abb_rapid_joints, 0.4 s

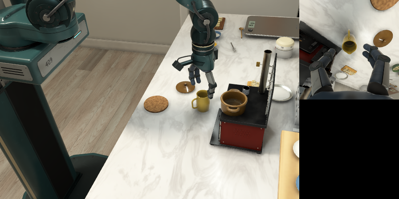R joints 7 -29 54 92 0 33 -112, 538 119 865, 0 0 -100, -69 72 0, 64, tips 0 -40 122, 10 38 123, -10 38 123. Torso joints 737. Camera 689 -603 1436, -32 70 -63, 94 33 -10
MoveAbsJ [6.9,-28.9,54.5,92.5,-0.4,32.9,-111.7], vmax, fine, tool0;
g_MoveTo 63.7;
Set_thumb [0.0,-39.8,122.5];
Set_index [9.7,38.2,123.0];
Set_middle [-9.7,38.2,123.0];
Set_torso [737.3];

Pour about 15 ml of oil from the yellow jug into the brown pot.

MoveAbsJ [6.4,-28.4,59.2,90.4,-0.4,30.2,-111.7], vmax, fine, tool0;
g_MoveTo 52.0;
Set_thumb [0.0,-33.6,122.5];
Set_index [9.7,32.2,123.0];
Set_middle [-9.7,32.2,123.0];
